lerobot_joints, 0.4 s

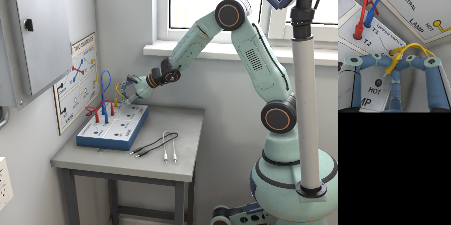R joints 21 14 116 135 21 -65, 586 -164 880, 81 -7 -59, 5 -98 18, 8, tips 0 -15 131, 8 7 130, -8 7 129. Torso joints 108. Base. Camera 167 1156 1465, 15 -89 -43, -99 -17 1
{"j1.pos": 20.6, "j2.pos": 13.9, "j3.pos": 115.9, "j4.pos": 135.0, "j5.pos": 21.2, "j6.pos": -65.4, "grip.pos": 6, "thumb_x.pos": 0.0, "thumb_y.pos": -15.2, "thumb_z.pos": 131.3, "index_x.pos": 7.5, "index_y.pos": 7.4, "index_z.pos": 129.7, "middle_x.pos": -7.7, "middle_y.pos": 7.4, "middle_z.pos": 129.4, "t1.pos": 108.4, "forward.pos": 0.0, "left.pos": 0.0, "turn_left.pos": 0.0}

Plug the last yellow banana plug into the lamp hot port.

{"j1.pos": 20.6, "j2.pos": 13.7, "j3.pos": 116.6, "j4.pos": 136.3, "j5.pos": 21.7, "j6.pos": -67.4, "grip.pos": 0, "thumb_x.pos": 0.0, "thumb_y.pos": -8.7, "thumb_z.pos": 127.6, "index_x.pos": 3.2, "index_y.pos": 2.2, "index_z.pos": 125.9, "middle_x.pos": -3.7, "middle_y.pos": 2.3, "middle_z.pos": 125.5, "t1.pos": 108.4, "forward.pos": 0.0, "left.pos": 0.0, "turn_left.pos": 0.0}
